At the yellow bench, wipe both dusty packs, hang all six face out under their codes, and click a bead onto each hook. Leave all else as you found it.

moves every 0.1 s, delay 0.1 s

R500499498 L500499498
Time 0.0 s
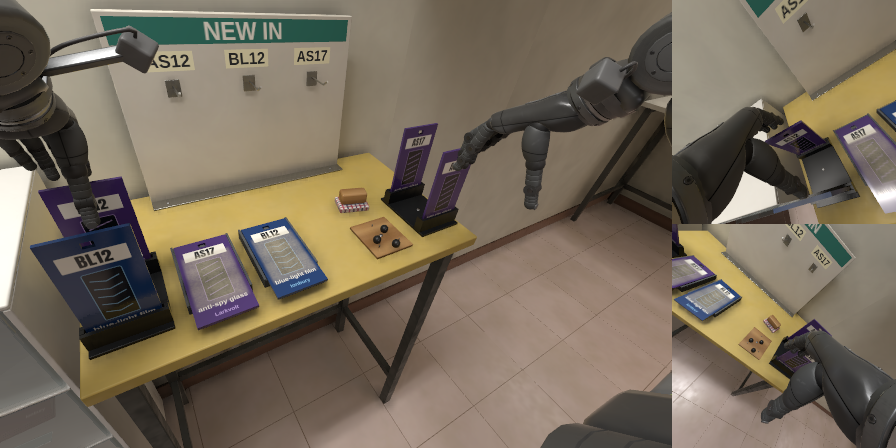C539 R564555355500600500442500581096t515488623i521606624m504606625r487607622l472604602e620559298 L430559336500600500558500419096t515512623i521394624m504394625r487393622l472396602e403537253 E464532

R500495498 L500495498e503504503
R501487497501500500500e496498506 L501486498501500500500e508509506
R501478497e493495510 L501477497e514507508
R500474498e493489510 L501474498e517503507
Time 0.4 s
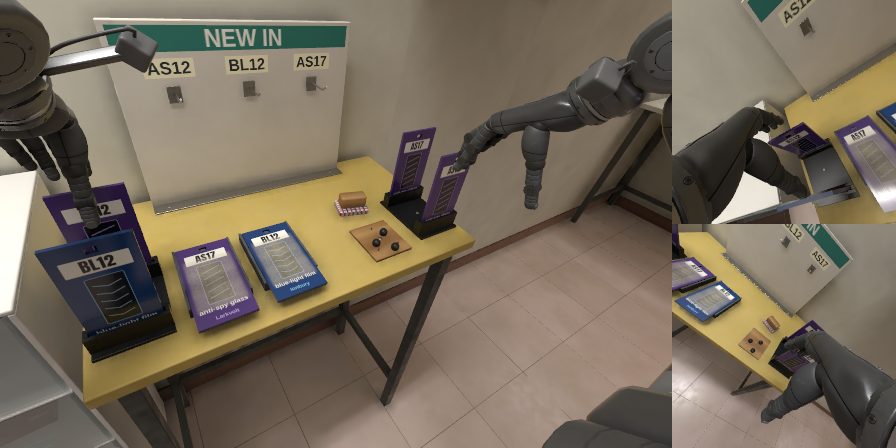C538 R563555356500600501442499581096t515488623i521606624m504606625r487607622l472604602e618562300 L430558337500600501558501419096t515512623i521394624m504394625r487393622l472396602e403542255 E464532

R499477499500500500500e494485507 L499478498e518502507
R498483500e495489505 L498486500e518505507
Re493498506 Le515510507
R498499500 L499501500499500500500e511510507
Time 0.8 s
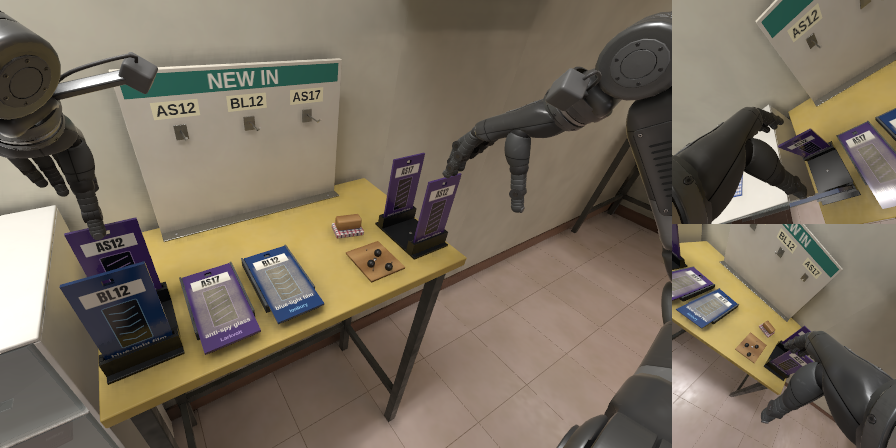C536 R559557361500600501442499581096t515488623i521606624m504606625r487607622l472604602e612567308 L426560341500600501558500419096t515512623i521394624m504394625r487393622l472396602e406554262 E464532

Le506507504
hold
R500497498500500500500
hold
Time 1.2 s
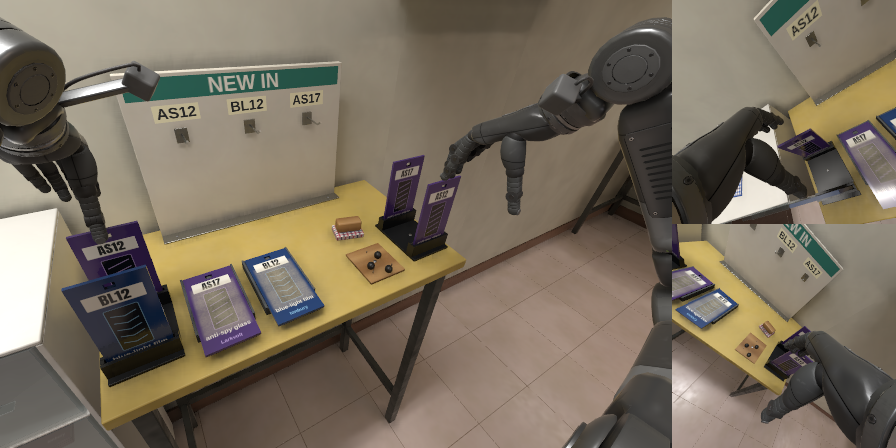C536 R559558361500600500442500581096t515488623i521606624m504606625r487607622l472604602e611568309 L426561341500600500558500419096t515512623i521394624m504394625r487393622l472396602e409557263 E464532

B500498500
B500493499
B501486499
B501479498
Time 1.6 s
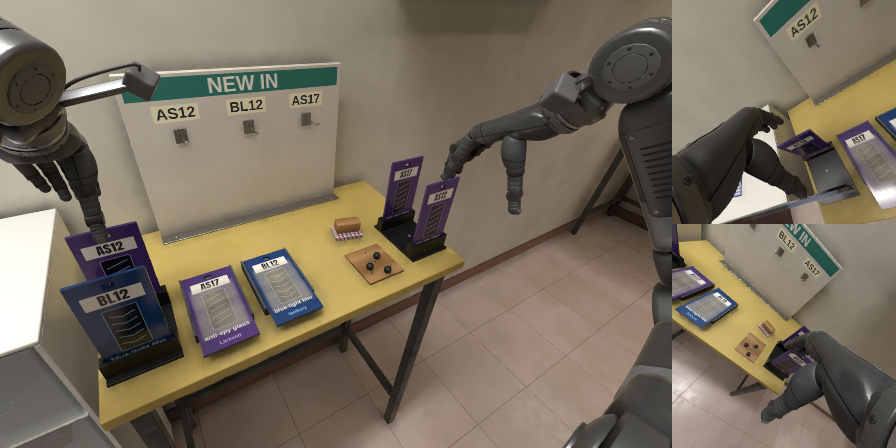C536 R559557362500600500442500581096t515488623i521606624m504606625r487607622l472604602e611568310 L426561342500600500558500419096t515512623i521394624m504394625r487393622l472396602e409557263 E464532

B501473497
B502467497
B502462497
R500499499 B502458496
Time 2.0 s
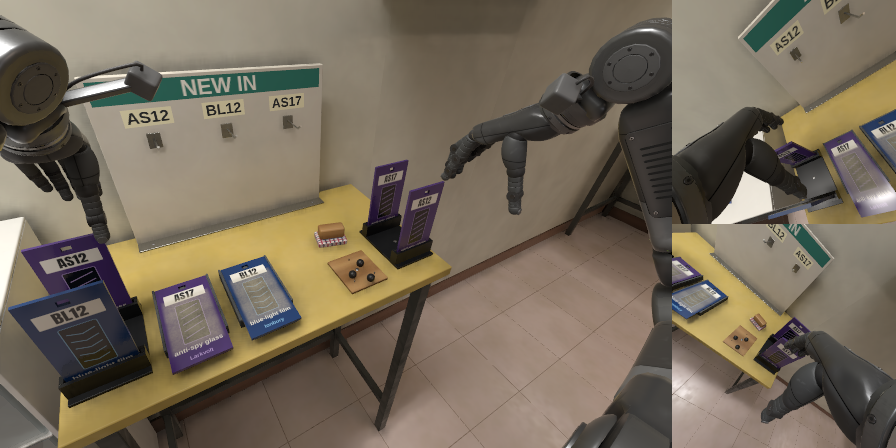C536 R559557362500600500442500581096t515488623i521606624m504606625r487607622l472604602e610568308 L426561342500600500558500419096t515512623i521394624m504394625r487393622l472396602e408557263 E464532

B502453495
B503448495
B503444495
B503442494
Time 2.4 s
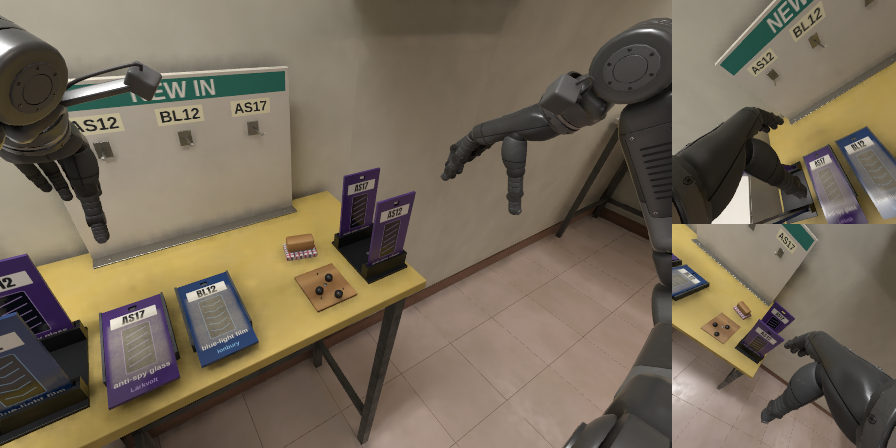C536 R559557362500600500442500581096t515488623i521606624m504606625r487607622l472604602e612568310 L426561342500600500558500419096t515512623i521394624m504394625r487393622l472396602e410557264 E464532

B503439494
B503438494
B503438495
B503437494
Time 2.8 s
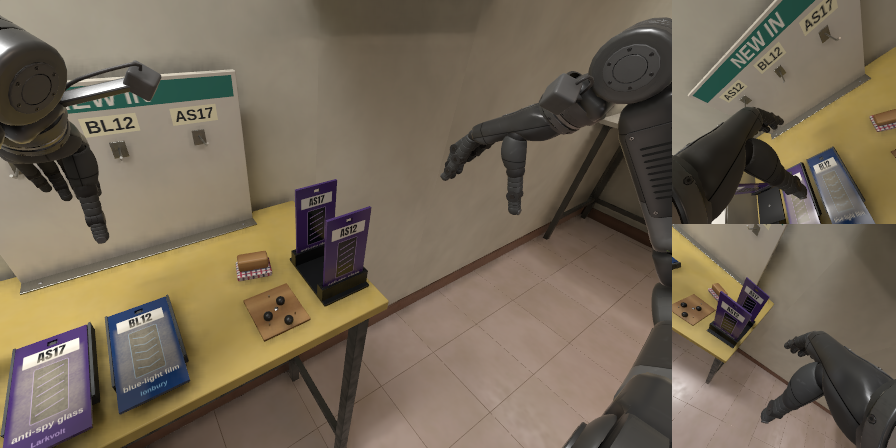C536 R559558362500600500442500581096t515488623i521606624m504606625r487607622l472604602e608568307 L426561341500600500558500419096t515512623i521394624m504394625r487393622l472396602e406557261 E464532

B503437494
B502438494
B503440495
B503443495
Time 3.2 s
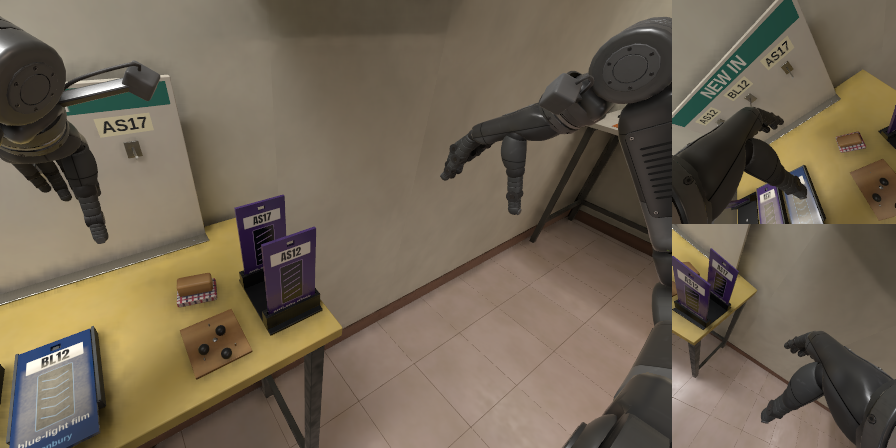C536 R559557361500600500442500581096t515488623i521606624m504606625r487607622l472604602e611568309 L426561341500600500558500419096t515512623i521394624m504394625r487393622l472396602e409557263 E464532

B503445495
B502449495
B502453495
B502458496
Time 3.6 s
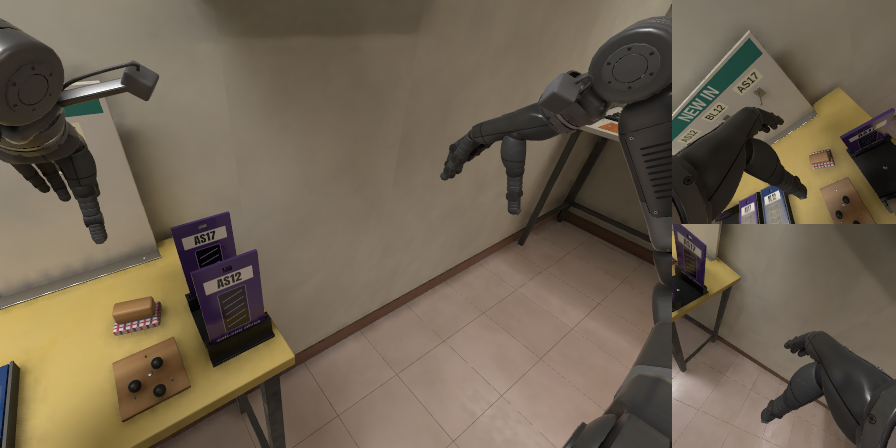C536 R559557361500600500442500581096t515488623i521606624m504606625r487607622l472604602e609568308 L426561341500600500558500419096t515512623i521394624m504394625r487393622l472396602e406557261 E464532

B502462496
B502467497
B501474497
B501481498
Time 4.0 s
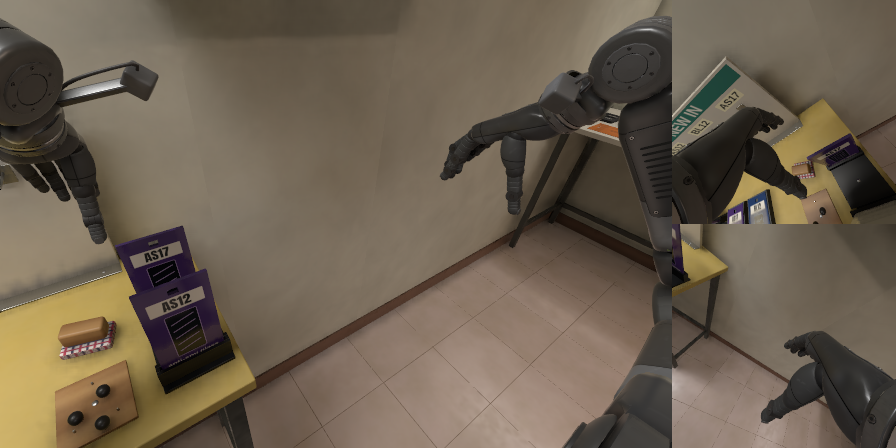C536 R559557361500600500442500581096t515488623i521606624m504606625r487607622l472604602e609567308 L425561341500600500558500419096t515512623i521394624m504394625r487393622l472396602e407557262 E464532

B501486499
B500492500
hold
hold
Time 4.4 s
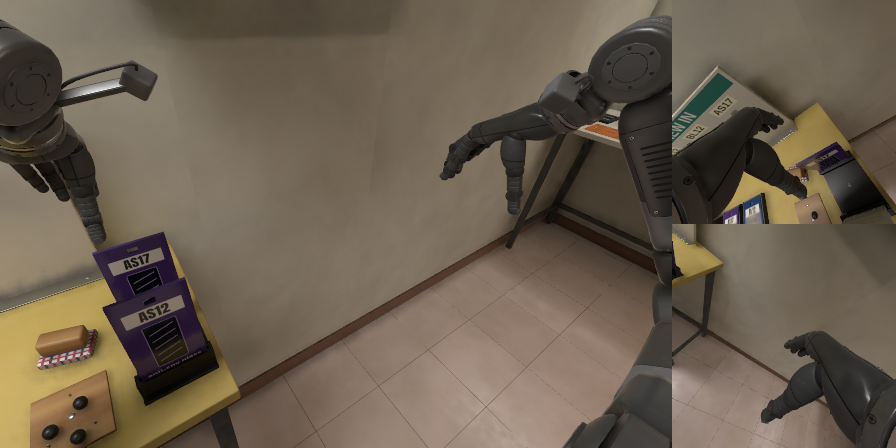C536 R559557361500600500442500581096t515488623i521606624m504606625r487607622l472604602e611567309 L425561341500600500558500419096t515512623i521394624m504394625r487393622l472396602e408557263 E464532

hold
hold
hold
E502500
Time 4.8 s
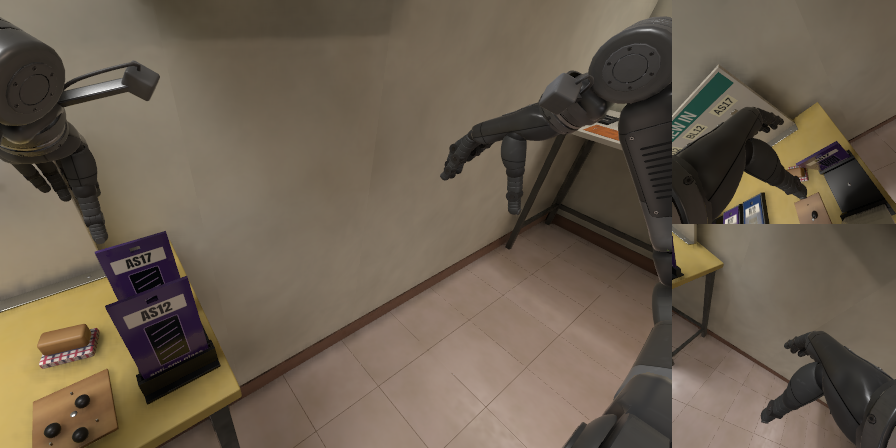C536 R559557362500600500442500581096t515488623i521606624m504606625r487607622l472604602e611568309 L426561341500600500558500419096t515512623i521394624m504394625r487393622l472396602e409557263 E464532

E516499
E544498
E578496
L499499498 E611495
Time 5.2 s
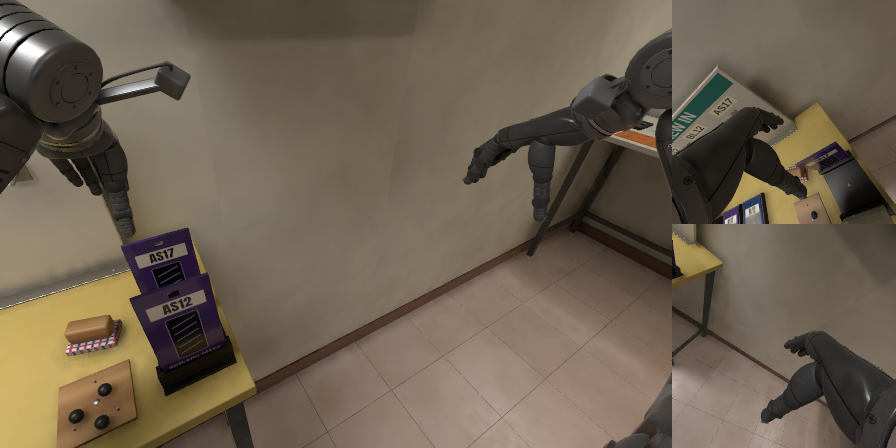C536 R571557355500600500450500586096t515488623i521606624m504606625r487607622l472604602e618568298 L437561348500600500550500414096t515512623i521394624m504394625r487393622l472396602e413557272 E470531

E634494
E646493
E643493
E627494
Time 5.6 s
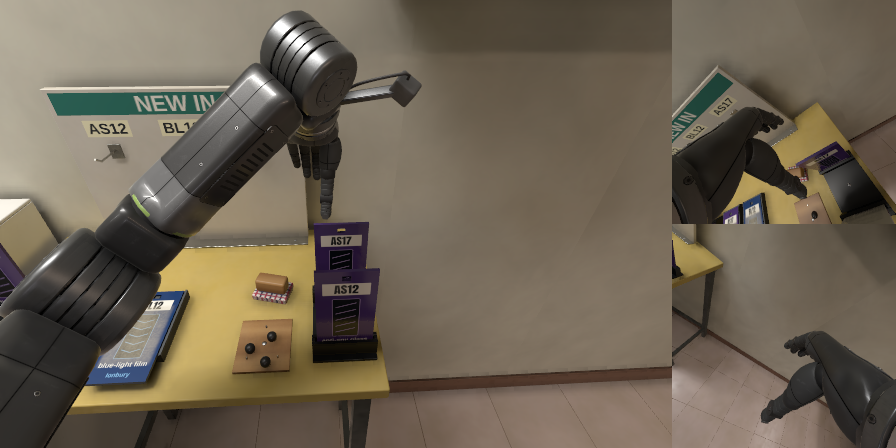C535 R621558310500600500494500600096t515488623i521606624m504606625r487607622l472604602e637568238 L497561364500600500506500400096t515512623i521394624m504394625r487393622l472396602e441557307 E497530

E598496
E562497
hold
hold
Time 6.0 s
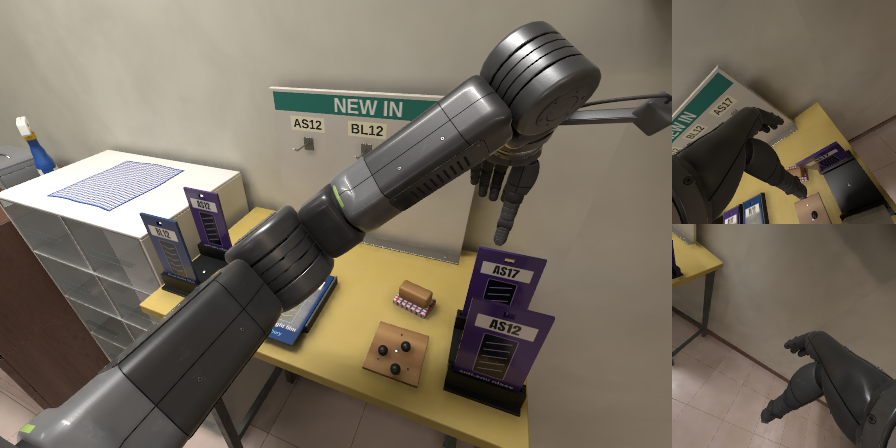C534 R645558245500600500541500591096t515488623i521606624m504606625r487607622l472604602e626569174 L560562350500600500459500409096t515512623i521394624m504394625r487393622l472396602e484558326 E524529

hold
hold
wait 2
L488518507499506501500t500498501i500502501m500502500r500502500l500501501e480506509
L477537515498512502500t500493501i500507501m500508500r500508500l500505503e458510517
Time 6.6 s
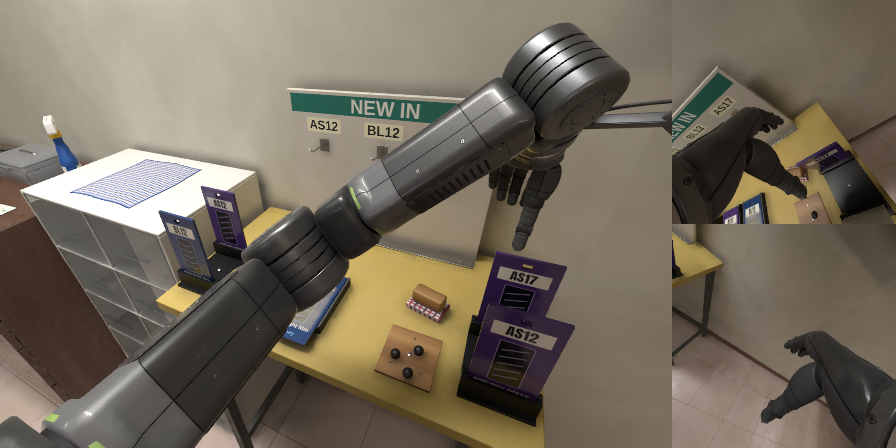C533 R645558242500600500543500590096t515488623i521606624m504606625r487607622l472604602e624569171 L563562349500600500457500410096t515512623i521394624m504394625r487393622l472396602e487558326 E526529

L470548520497514502500t500489501i500511501m500512500r500512500l500508504e450517517
L470547519496515502500t500488500i500513500m500512500r500512500l500508504e457523510
L472546517497515502500t500488500i500511500m500512500r500512500l501508504e464528505
L473546517497515502500t500488500i500511500m500512500r500512500l501507503e466528502
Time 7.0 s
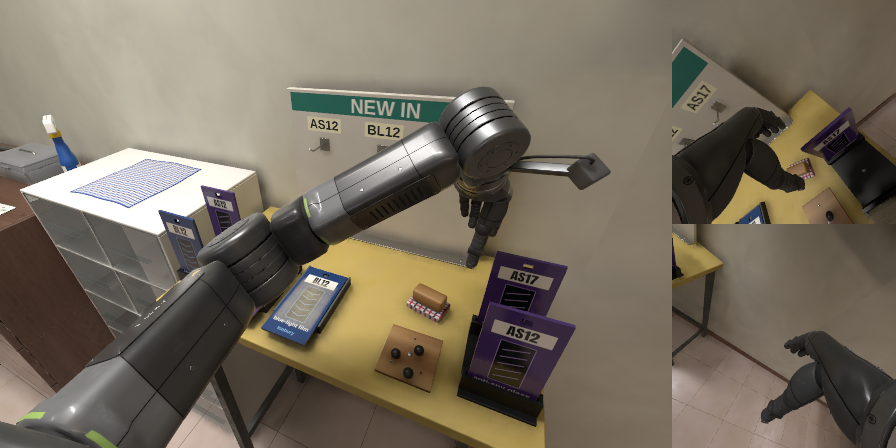C533 R645558242500600500543500590096t515488623i521606624m504606625r487607622l472604602e625569171 L553579355497600497441495419080t515501624i521406626m504405625r488405622l472403606e469564332 E526529

L473546517497515502500t500487500i500512500m500512500r500512500l501511502e468526499
L474542516497514502500t500493500i500503500m500501500r500505500l500507501e472521497
L483526511t501475496i500512499m500506499r500505500l499507500
L493509504500503500500t500499500i500503500m500504500l499501500
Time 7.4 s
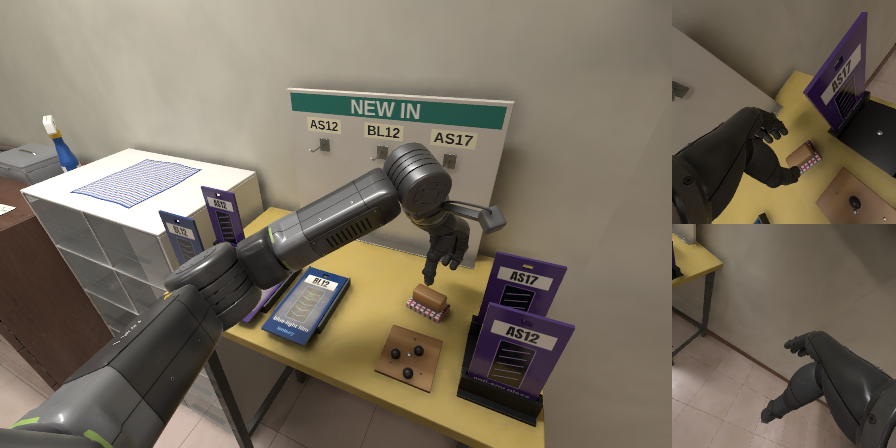C533 R645558242500600500543500590096t515488623i521606624m504606625r487607622l472604602e624569171 L542599363492599493425490434053t515487624i521419625m504418625r488419622l473415610e456575332 E526529

Lt501489498i500509499m500506499l500503500
Lt499509501i500498500m500502500
hold
hold
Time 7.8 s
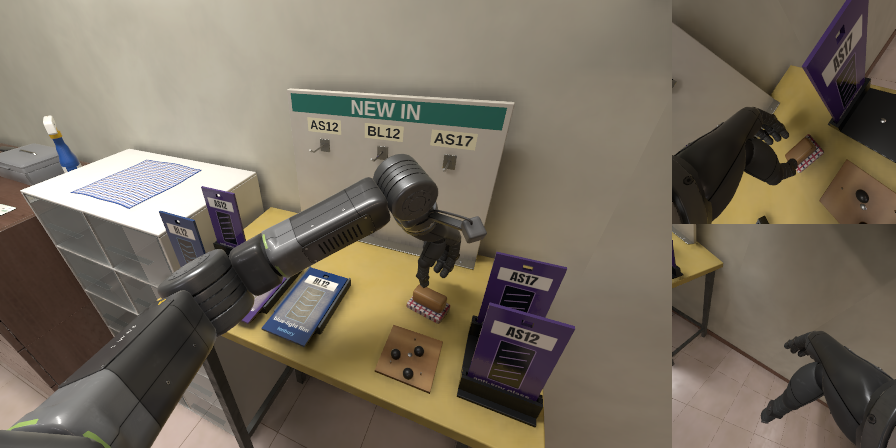C533 R645559242500600500543500590096t515488623i521606624m504606625r487607622l472604602e624569171 L541601364492599494424490436037t516477623i521426625m504423625r488421622l473419609e454577332 E526529

L497498500
hold
hold
L499498499
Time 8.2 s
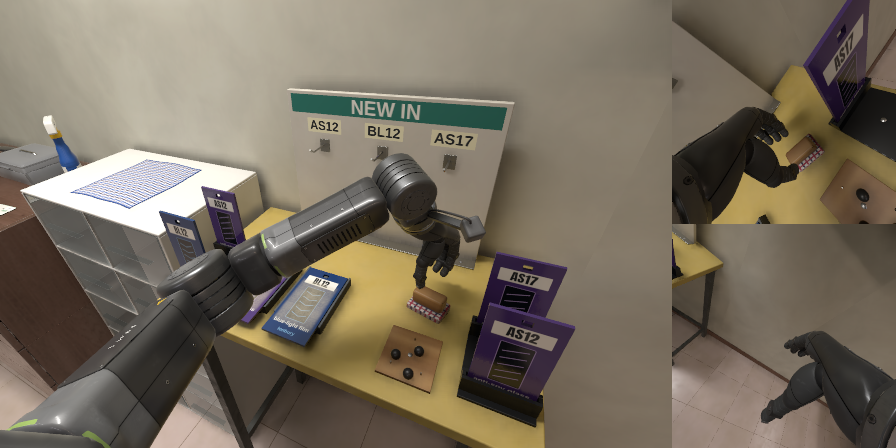C533 R645559242500600500543500590096t515488623i521606624m504606625r487607622l472604602e624569171 L541601364492599494424490436046t515484624i521423625m504423625r488421622l473419609e454577332 E526529

hold
hold
L499510499499499500500
L500521498
L500525498
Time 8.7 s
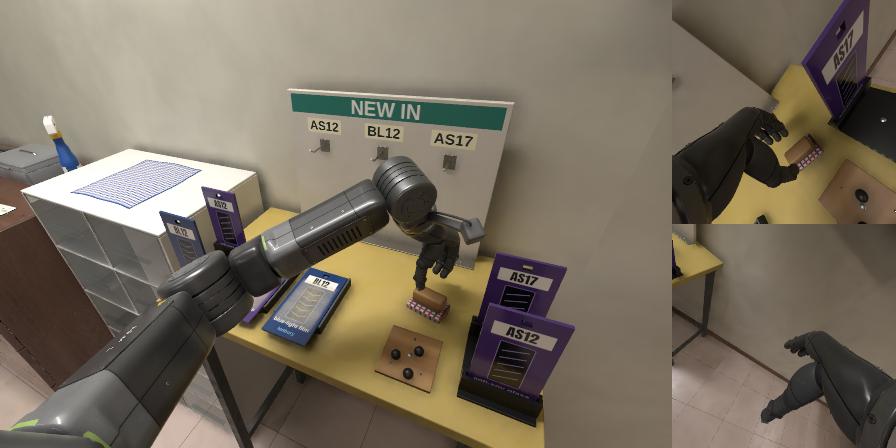C533 R645559242500600500543500590096t515488623i521606624m504606625r487607622l472604602e624569171 L541604364492599493424489436046t515484624i521423625m504423625r488421622l473419609e454577332 E526529

L500521499
L499518500
L499516500
L499510500
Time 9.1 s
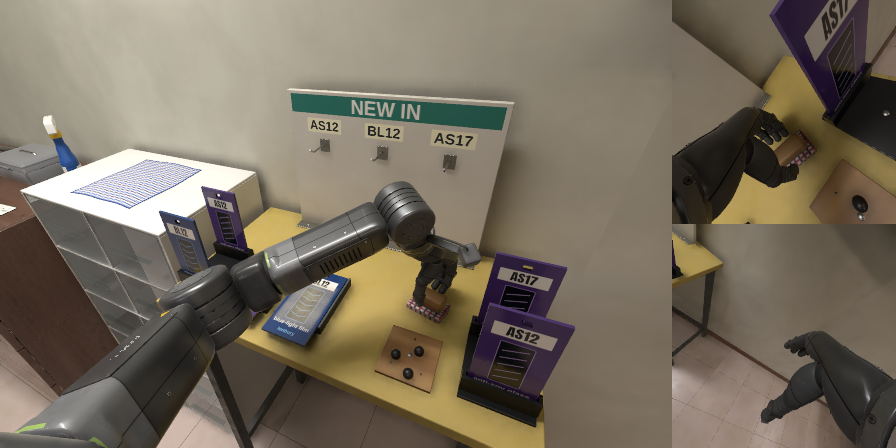C533 R645559242500600500543500590096t515488623i521606624m504606625r487607622l472604602e624569171 L541613363492599493424489436046t515484624i521423625m504423625r488421622l473419609e453582330 E526529

hold
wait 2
Lt500495500i500504500m500504500r500505500l500504500
hold
Li500504500m500504500r500505500
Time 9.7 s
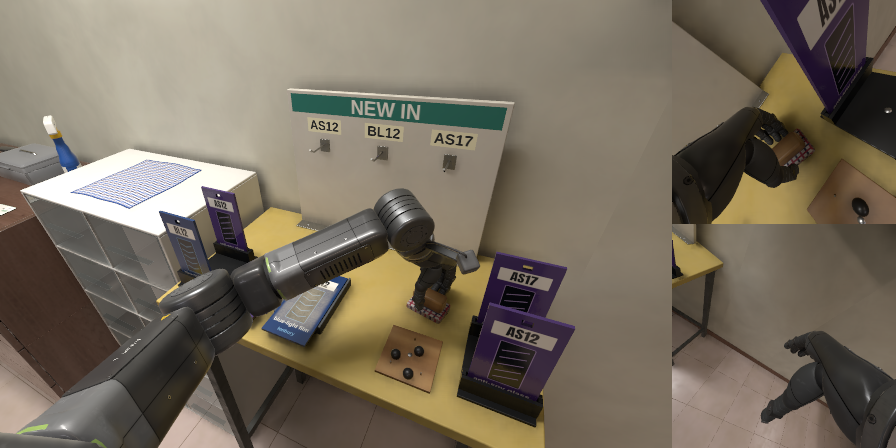C533 R645559242500600500543500590096t515488623i521606624m504606625r487607622l472604602e624569171 L541615363492599493424489436045t515483624i521424625m504423625r488422622l473420609e453583330 E526529

Lt500497500i500504500m500504500r500505500l500504500
Lt500497500i500504500m500504500r500505500l500504500
Lt500497500i500504500m500504500r500505500l500504500
Lt500497500i500504500m500504500r500505500l500504500
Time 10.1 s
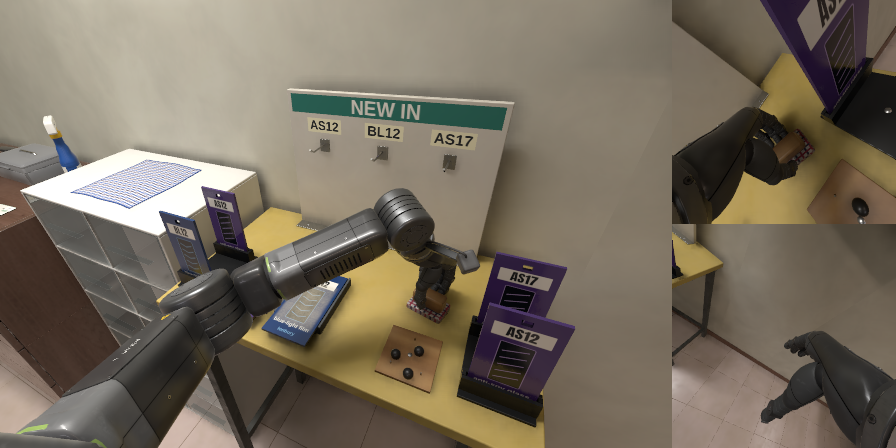C533 R645559242500600500543500590096t515488623i521606624m504606625r487607622l472604602e624569171 L541615363492599493424489436035t515479624i521429625m504428625r488429622l473425609e453583330 E526529

Lt500497500i500504500m500504500r500505500l500504500
Lt500497500i500504500m500504500r500505500l500505500
Lt500499500i500502500m500504500r500505500l500505500
Lt500501500i500499500m500504500r500505500l500506500
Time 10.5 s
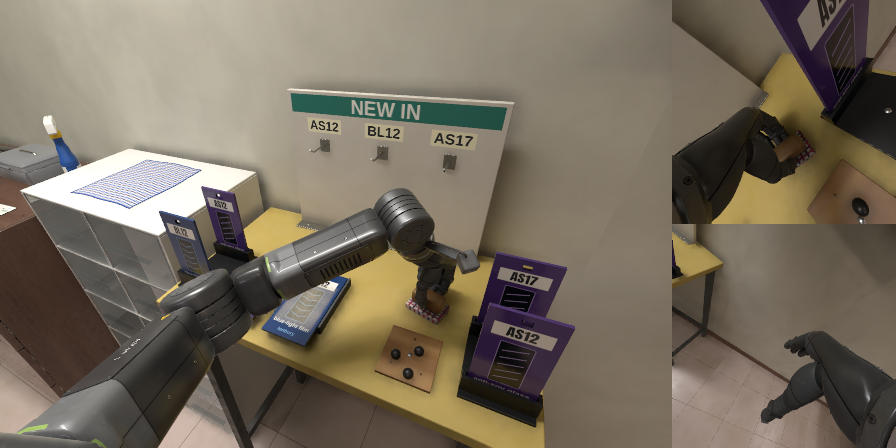C533 R645559242500600500543500590096t515488623i521606624m504606625r487607622l472604602e624569171 L541615363492599493424489436027t515476624i521433625m504434625r488436622l472431609e453583330 E526529

Lm500504500r500505500l500506500
Lt501493499i500503499m499500500r500501500l500503500
Lt501481496i500509498m500501499
Lt502472491i499514496m500504498
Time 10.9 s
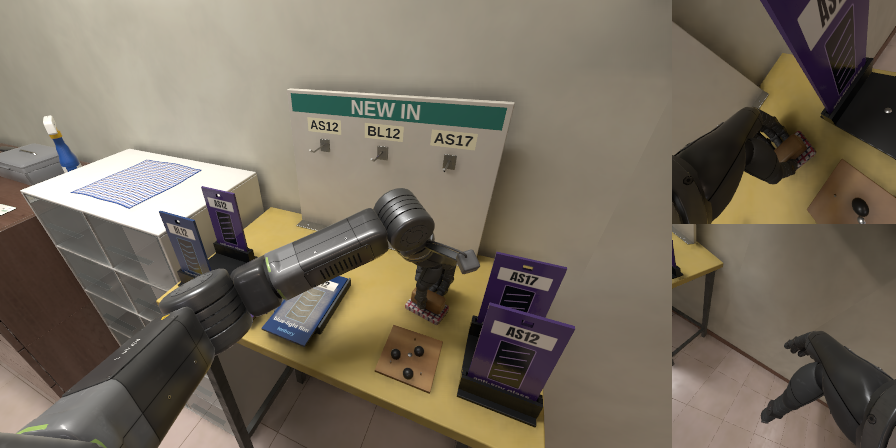C533 R645559242500600500543500590096t515488623i521606624m504606625r487607622l472604602e624569171 L541615363492599493424489436027t515477624i521433625m504437625r488440622l472438610e453583330 E526529

Lt502473490i499515495m501507497r500503499
Lt502474491i499517495m501508497r501506498l500501500
Lt502476492m501509497
Lt501477492r501506498
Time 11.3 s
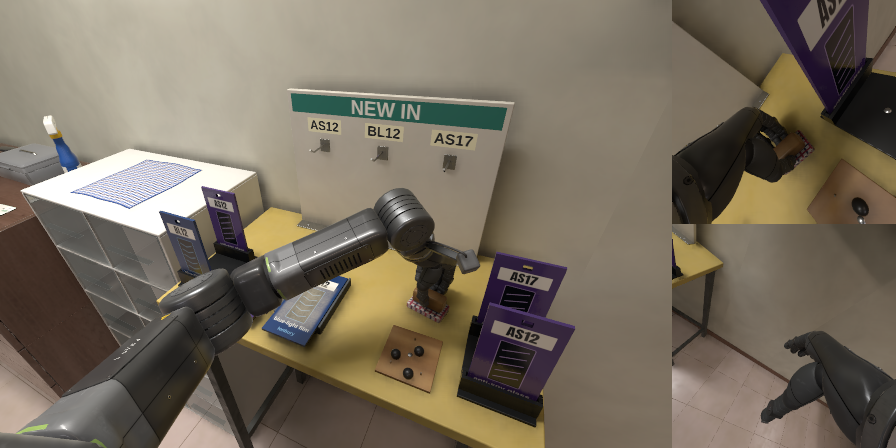C533 R645559242500600500543500590096t515488623i521606624m504606625r487607622l472604602e625569171 L541614363492599493424489436020t516470623i520434625m504436625r487439622l472438610e453583330 E526529

Lm500507497r500505498
hold
hold
hold
